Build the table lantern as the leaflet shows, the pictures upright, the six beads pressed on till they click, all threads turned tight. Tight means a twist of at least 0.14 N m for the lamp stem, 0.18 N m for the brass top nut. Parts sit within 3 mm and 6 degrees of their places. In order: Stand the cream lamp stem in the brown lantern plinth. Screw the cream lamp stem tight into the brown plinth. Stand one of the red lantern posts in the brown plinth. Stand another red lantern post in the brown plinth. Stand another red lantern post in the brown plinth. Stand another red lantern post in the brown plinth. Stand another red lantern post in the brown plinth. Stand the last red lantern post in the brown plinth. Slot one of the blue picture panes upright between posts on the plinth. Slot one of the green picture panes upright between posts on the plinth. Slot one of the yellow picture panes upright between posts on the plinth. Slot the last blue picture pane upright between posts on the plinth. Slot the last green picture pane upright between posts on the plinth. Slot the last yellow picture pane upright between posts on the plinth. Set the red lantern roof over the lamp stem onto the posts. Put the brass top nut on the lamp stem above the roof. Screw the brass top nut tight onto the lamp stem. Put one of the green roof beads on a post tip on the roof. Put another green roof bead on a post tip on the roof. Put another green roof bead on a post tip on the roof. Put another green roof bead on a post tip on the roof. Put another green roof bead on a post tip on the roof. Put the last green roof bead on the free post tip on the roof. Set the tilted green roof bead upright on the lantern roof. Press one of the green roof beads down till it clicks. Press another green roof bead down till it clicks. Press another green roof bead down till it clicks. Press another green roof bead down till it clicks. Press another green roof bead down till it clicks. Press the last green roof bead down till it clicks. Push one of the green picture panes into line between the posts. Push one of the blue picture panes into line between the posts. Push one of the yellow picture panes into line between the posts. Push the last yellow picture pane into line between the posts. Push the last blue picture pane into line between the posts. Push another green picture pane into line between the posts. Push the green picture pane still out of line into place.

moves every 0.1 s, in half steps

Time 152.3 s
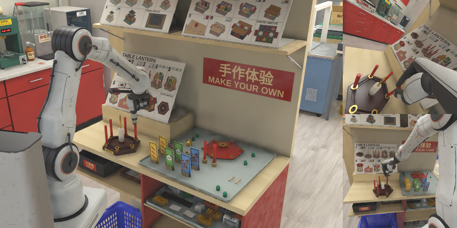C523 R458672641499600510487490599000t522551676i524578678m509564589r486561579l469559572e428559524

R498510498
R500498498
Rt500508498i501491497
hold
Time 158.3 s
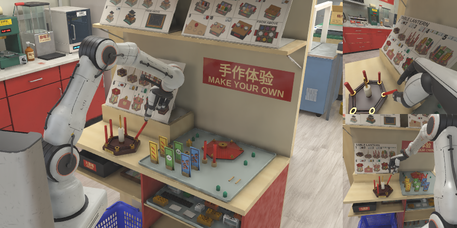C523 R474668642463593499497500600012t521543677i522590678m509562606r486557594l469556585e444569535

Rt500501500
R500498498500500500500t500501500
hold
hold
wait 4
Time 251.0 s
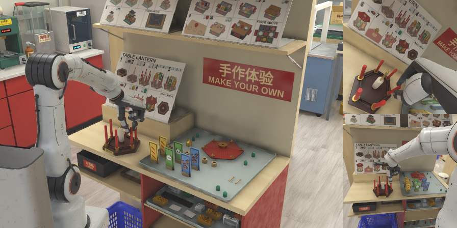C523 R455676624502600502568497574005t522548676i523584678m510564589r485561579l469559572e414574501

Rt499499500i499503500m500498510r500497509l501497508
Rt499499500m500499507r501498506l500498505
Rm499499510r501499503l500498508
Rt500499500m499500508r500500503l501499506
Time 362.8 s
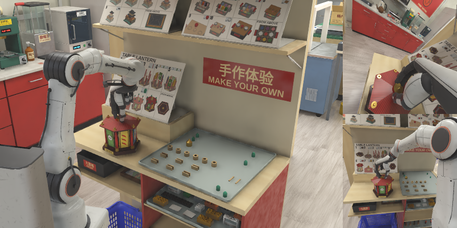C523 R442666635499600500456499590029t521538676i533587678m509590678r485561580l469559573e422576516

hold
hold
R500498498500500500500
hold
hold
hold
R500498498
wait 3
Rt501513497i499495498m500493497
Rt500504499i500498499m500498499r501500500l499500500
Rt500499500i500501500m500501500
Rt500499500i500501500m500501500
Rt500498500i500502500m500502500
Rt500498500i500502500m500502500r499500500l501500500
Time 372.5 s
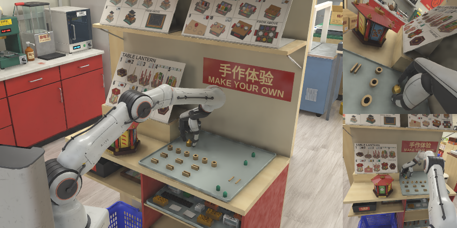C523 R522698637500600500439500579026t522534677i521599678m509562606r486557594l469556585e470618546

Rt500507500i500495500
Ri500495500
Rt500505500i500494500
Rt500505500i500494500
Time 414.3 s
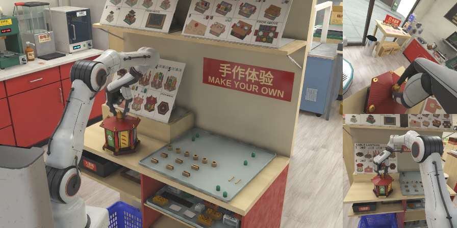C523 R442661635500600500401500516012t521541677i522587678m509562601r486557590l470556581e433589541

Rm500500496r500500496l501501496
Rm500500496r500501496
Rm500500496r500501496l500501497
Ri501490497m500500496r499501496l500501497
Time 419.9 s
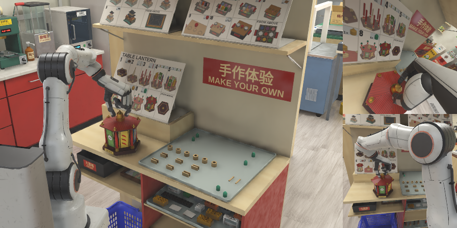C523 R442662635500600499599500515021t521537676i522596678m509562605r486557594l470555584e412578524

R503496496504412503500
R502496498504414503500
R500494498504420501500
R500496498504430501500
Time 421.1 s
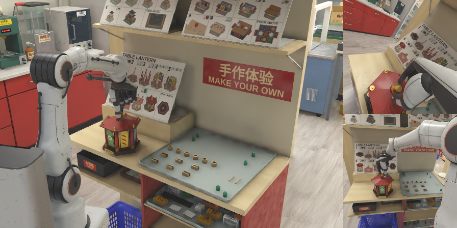C523 R443661635501600499501501600021t521537676i522596678m509562605r486557594l470555584e416574506

R502496500501450504500
R500496500501444504500
R500498500501438504500
R500498500499434504500
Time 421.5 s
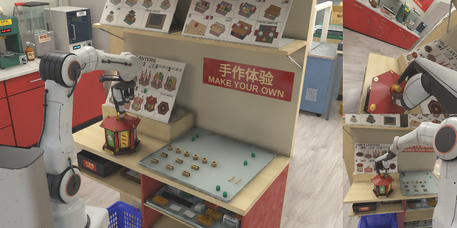C523 R443661635501600500459500591021t521537676i522596678m509562605r486557594l470555584e421576514

R500498500500426502500
R500498500500418502500
R500500500499416504500
R500500500497420504500
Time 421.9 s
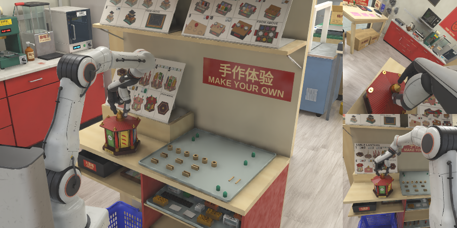C523 R443661635501600501415500553021t521537676i522596678m509562605r486557594l470555584e429582529

R500500500497432504500
R498498500497450504500
R498498498498472502500
hold
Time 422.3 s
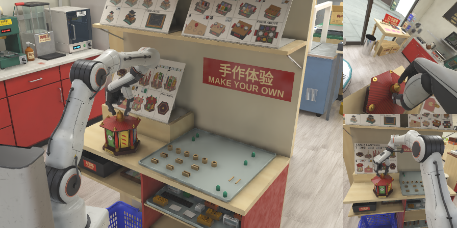C523 R442661636500600501401500517021t521537676i522596678m509562605r486557594l470555584e433589541

hold
Rt500501500i500499500
Rt500504500i500496500
hold
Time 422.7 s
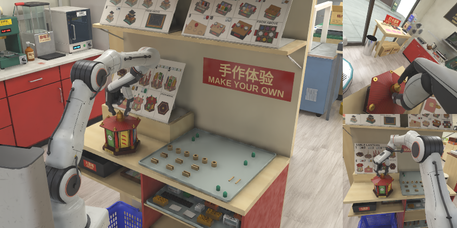C523 R442661635500600500401500516019t521538676i522595678m509562605r486557594l470555584e434590541

Rt500503500i500496500
Rt500503500i500496500
Rt500503500i500496500
Rt500499500i500495500
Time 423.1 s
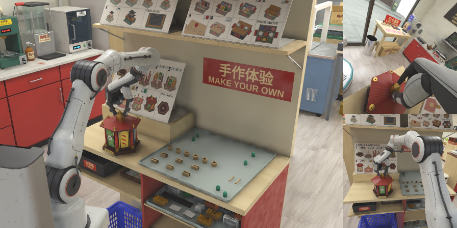C523 R442661635500600500401500516014t521541676i522590678m509562605r486557594l470555584e434590541

Rt500502499i500497499
Rt501507498i501494498m500500496r500501497l500501497
Rt501512498i501491497r500500496l501500496
Rt501510498m500500495r500500496l501501496
Rt501510498i501490498m500500495r500500496l501501496
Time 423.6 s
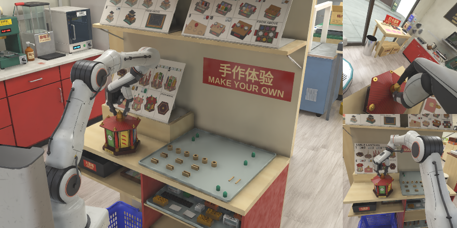C523 R442661635500600500401500516012t521543676i522589678m509562600r486557589l470556580e434590541

Ri501490497r500500496
Rm500500496r500501496l500501497
Rm500500496r500501496l500501497
hold
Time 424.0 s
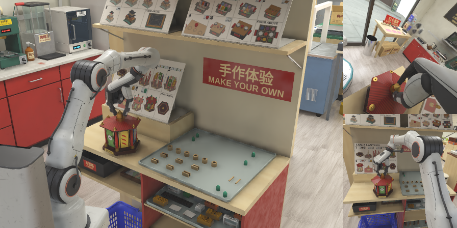C523 R442661635500600500401500516012t521543676i522589678m509562595r486558584l470558576e434590541

Rm500500496r499501496l500501497
hold
R498498498m500501496r499501497l500501498
hold
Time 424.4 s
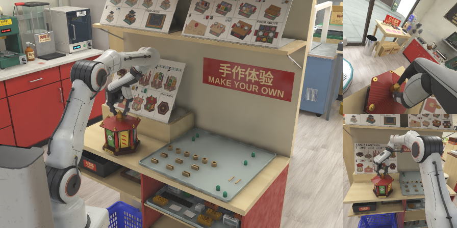C523 R442661635500600500401500516012t521543676i522589678m509563590r486559580l469559573e434590541

Rm500501498r500502499
hold
hold
R498498498500514500500
R498498498500530500500
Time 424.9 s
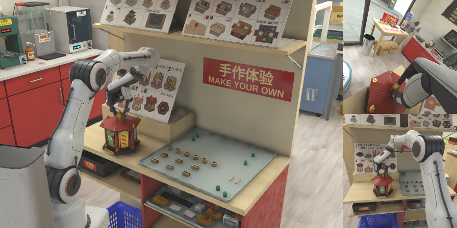C523 R442661635500600500403500524013t521543676i522588678m510564589r486560580l469559573e433589540

R501498496500546500500
R501498496500558500500
R499498496502568500500
R499498496502576498500
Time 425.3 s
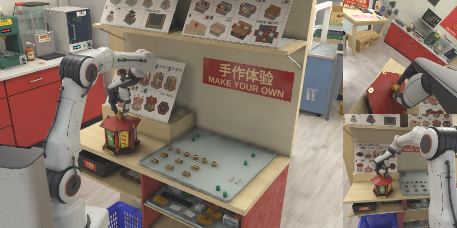C523 R443661635500600499424501565012t520543676i522589678m510564589r486560580l469559573e429582529

R499498496502578498500
R499500496502576498500
R499500496502570498500
R497498495502564498500
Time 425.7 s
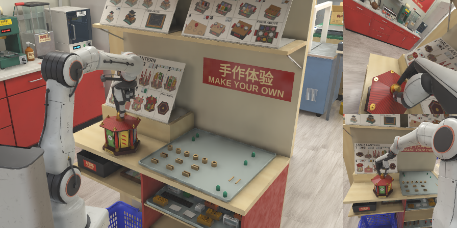C523 R443661635499600499469501595012t520543676i522589678m510564589r486560580l469559573e421576514

R497500495503554496500
R497500495501550496500
R497500495500546498500
R497500495500544498500
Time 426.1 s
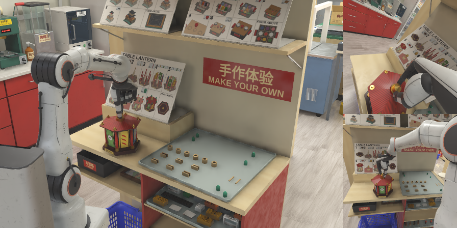C523 R443661635499600500506500600012t520543676i522589678m510564589r486560580l469559573e416574506

R497500495500542498500
R496500497500542498500
R496500497498542498500
R496500497498540498500t504510498r499501499
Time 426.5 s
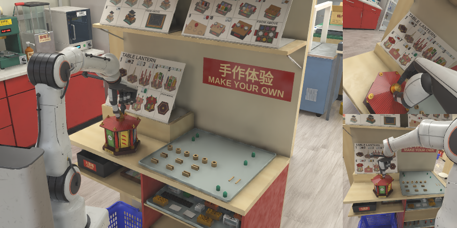C523 R443661635499600500537500593012t520543676i522589678m510564589r486560580l469559573e415574504

R496500497498540498500
R496500497500542498500
R496500497500544498500
R496500497498546498500
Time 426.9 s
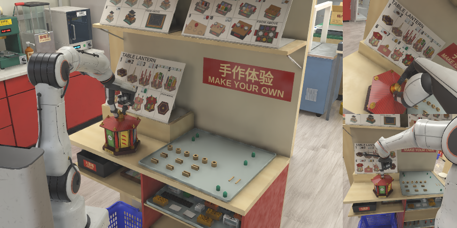C523 R442661634499600501565500576012t520544676i522590678m510564589r485561580l469559573e414574505

R496500499498554498500
R496500499498562498500
R496500499498568498500
R496500499498574500500
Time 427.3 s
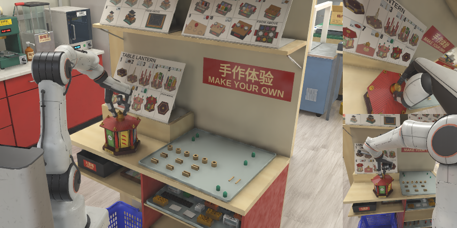C523 R442661634500600501593500538012t521544676i522590678m510564589r485561580l469559573e413575513

R496500499498578500500
R496500501496576499500
R496500501496572499500
R496500501498568500500t502506498i501492498
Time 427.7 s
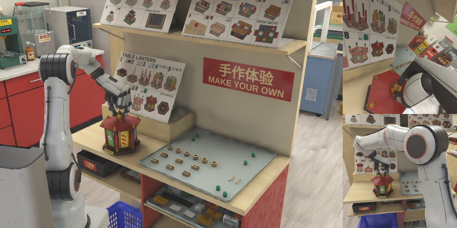C523 R442661634500600501598500481012t521544676i521590678m510564589r485561580l469559573e411581530

R496500501498558500500t501502499i501497499
R498500500498542500500t500499500i500501500l500500501
R498500500498524500500t500498500l500500501
Rt500498501i500501500l501500500
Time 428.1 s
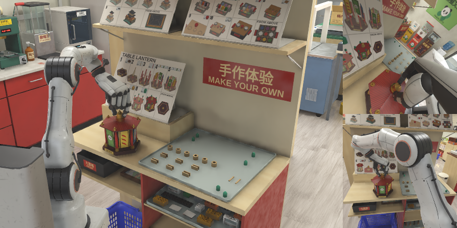C523 R441661635501600501590500456015t521543676i521593678m510564589r485561580l468559573e411586541

Rt500497500i500501499l501500500
Rt500497500i500502500
Ri500502500
R502498498500498500500
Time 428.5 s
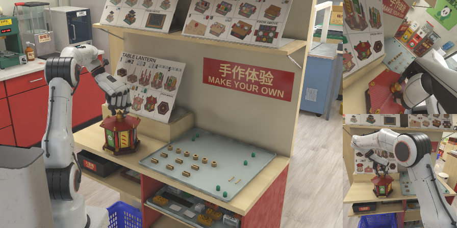C523 R441661635500600500590500456019t521540676i521596678m510564589r485561580l469559573e411587542

R502498498500486500500t500498500i500499500m500499502r500499502l500499502
R503498496500470502500i500499500m500499508r500500505
R501498496500450502500m500497510r500499504l501497505
R503498496502434500500m499500507r501498509l501499504
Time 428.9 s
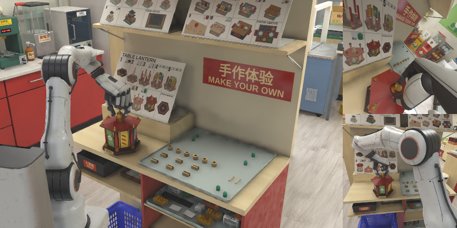C523 R442662635500600499599500484019t521538676i522595678m510561598r485559585l469557577e411583535

R503496496502422500500i500501500m499500503l502497505
R503496496502416500500m500500503r500501505l502498504
R502498498502410500500m500500503r500500503l501499504
R500498498504412503500m500500503
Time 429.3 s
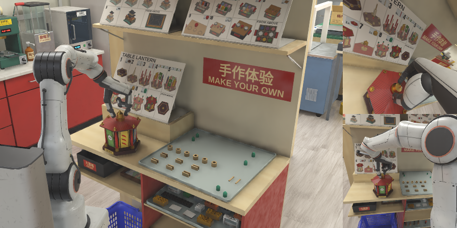C523 R442662635500600498588501547020t521538676i522597678m509561601r486558592l470555582e413576517

R501496496504416503500m500500503l500500502
R503496496504426501500m500500503r500499501l500500502
R502496498504436503500m500501503
R500498498504446503500
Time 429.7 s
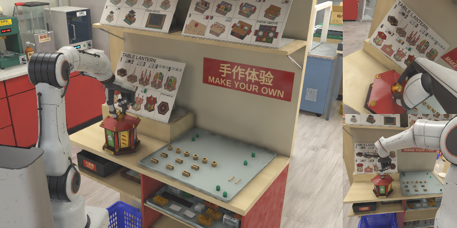C523 R442661635500600498551501586020t521538676i522597678m509561605r486557594l470555585e414574506

R502496498504450503500
R502498498504452503500
R502496498504456503500
R502498498502456502500
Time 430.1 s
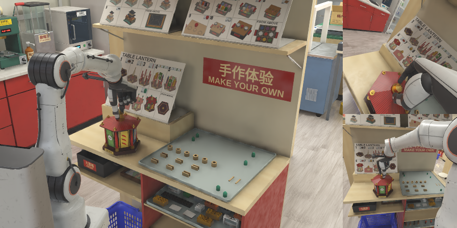C523 R442661635501600499518501598020t521538676i522597678m509562605r486557594l470555585e415574504

R502498500502456502500
R502498500502454502500
R500498500502450502500
R500496500502448502500
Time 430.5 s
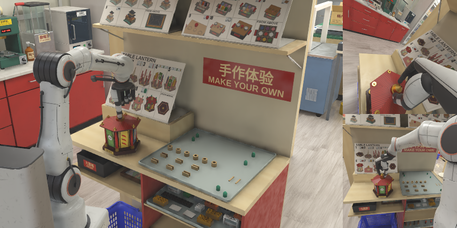C523 R442661635501600500481500598020t521538676i522597678m509562605r486557594l470555585e417574508

R500498500501444504500
R502498498499440504500
R502500498500432502500
R500498500499424504500
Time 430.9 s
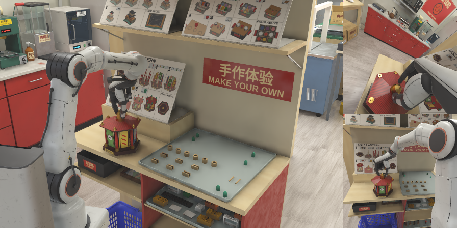C523 R442661635502600501437500578020t521538676i522597678m509562605r486557594l470555585e423577518

R500498500499418504500
R500500500497416504500
R500500500497422504500
R500500500498440502500
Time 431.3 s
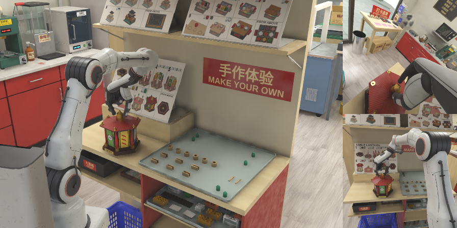C523 R442661635501600501404500529020t521538676i522597678m509562605r486557594l470555585e431585535

R498498498498460502500
R499498496498480502500
R500500498
hold
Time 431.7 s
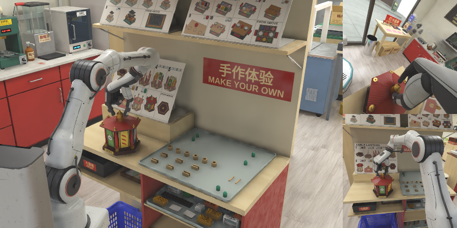C523 R442661635500600501401500516020t521538676i522597678m509562605r486557594l470555585e433589541

Rt501503500i500496500
Ri500495500
Rt501503500i500495500
Rt500498500i500495500
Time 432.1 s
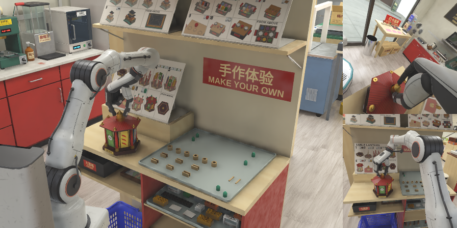C523 R442661635500600500401500516016t521540676i522591678m509562606r486557594l470555585e433589541

Ri500495500
Ri500495500
Ri500495500
Rt500502500i500497499
Rt501506499i501494498m500500497r500500498l500501498
Rt501508499i501493498m500499495r500500496l501501496
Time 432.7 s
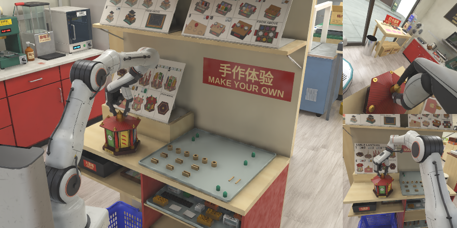C523 R442661635500600500401500516014t521539676i522587678m509562605r486557593l470555584e433589541

Rt501508499i501492498r500500496
Ri501491498m500500495r500500496l501501496
Rt501508498m500500495r500500496l501501496
Rm500500496r500500496
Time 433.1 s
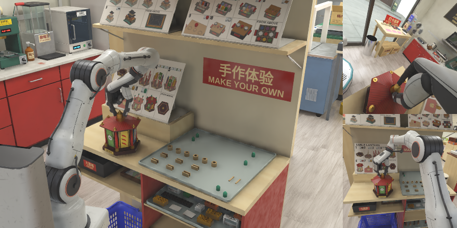C523 R442661635500600500401500516013t521540676i522586678m509562598r486557587l470557579e433589541

Ri502491497m500500496r499501496l500501497
R501498496500506500500i502490497m500500496r499501496l500501497
R501498496500518500500t501509498m500500496r500501496l500501497
R501498496500532500500t501510498i501489497m500500496r500501497l500501497
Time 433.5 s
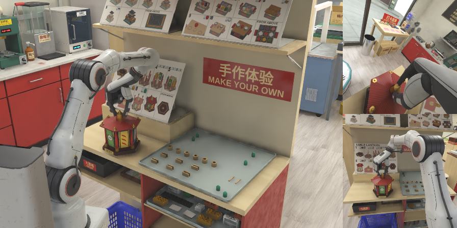C523 R442661635500600500402500522013t520540676i523586678m510562593r486558582l470558575e433588540

R501498496500550500500m500501497r500502498
R501498496500564500500m500501497r499502498l500501499
R501498496500572498500t503510498m500502498
R501498496500576498500
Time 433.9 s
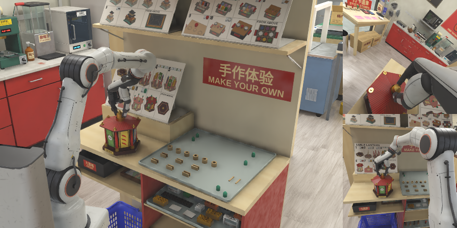C523 R442661635500600499422501562013t520541676i522586678m510564589r486560580l469559573e428581528

R499498496502578498500
R499500494502576498500
R499500494503568496500
R497500495503562496500
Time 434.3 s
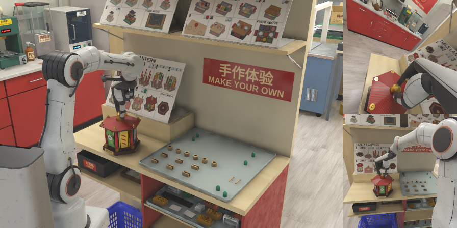C523 R443661635499600499467501594014t520541676i522587678m510564589r486560580l469559572e420576513

R497500495500554498500
R497500495500548498500
R497500495500546498500
R497500495500544498500
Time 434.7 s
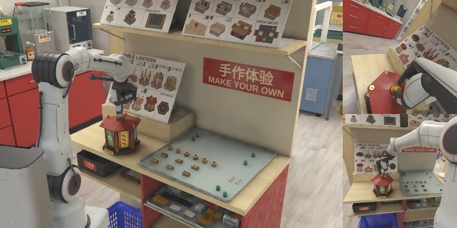C523 R443661635499600500505500600014t520541676i522587678m510564589r486560580l469559572e416574506

R495500495498542498500
R495500495498542498500
R497500495498540498500
R495500495498540498500
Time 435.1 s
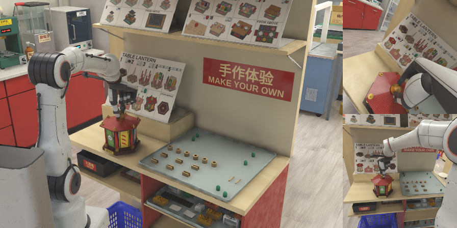C523 R443661635499600500535500594013t520541676i522587679m510564589r486560580l469559572e415574504

R495500495498540498500
R497500495500542498500t505509498r500502499
R496500497500544500500
R494500497498548500500
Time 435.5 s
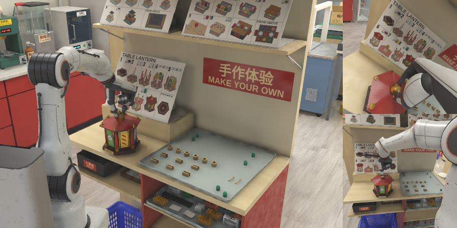C523 R443661635499600501563500578013t521541676i522587679m510564589r486561579l469559572e414574505

R494500497498556500500
R494500499498564498500
R494500499496572497500
R494500499496576499500
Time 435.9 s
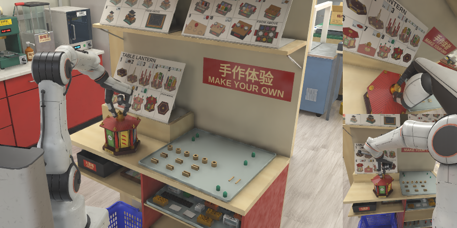C523 R443661634500600501592500540013t521542676i522587679m510564589r486561579l469559572e413576515

R494500499498578500500
R494500499498576500500
R494500501498574500500
R496500501498564500500t501505499i501493498
